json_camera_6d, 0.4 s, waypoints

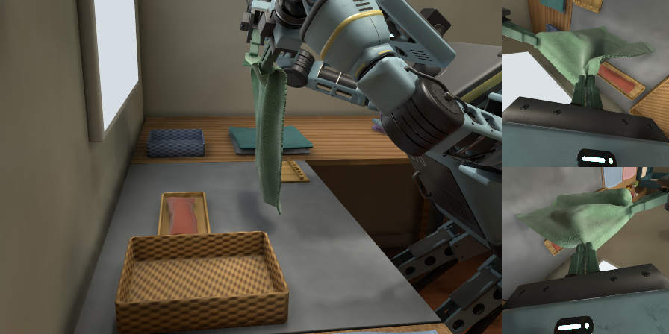R 7 -283 1142, -13 90 -42, 11 -41 -91, 4. L 33 -221 964, -31 50 81, 11 86 -49, 5. Base. Camera 472, 2 -95 -31
{"right": {"position": [0.007, -0.283, 1.142], "rotation": [0.985, 0.164, 0.051, 0.115, -0.407, -0.906], "gripper": 0.004}, "left": {"position": [0.033, -0.221, 0.964], "rotation": [0.944, 0.069, 0.324, 0.106, 0.864, -0.492], "gripper": 0.005}, "base": [0.000, 0.000, 0.000]}

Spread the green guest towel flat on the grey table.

{"right": {"position": [0.008, -0.283, 1.143], "rotation": [0.985, 0.165, 0.051, 0.115, -0.409, -0.905], "gripper": 0.006}, "left": {"position": [0.033, -0.222, 0.966], "rotation": [0.944, 0.070, 0.324, 0.105, 0.865, -0.491], "gripper": 0.000}, "base": [-0.002, 0.025, 0.001]}
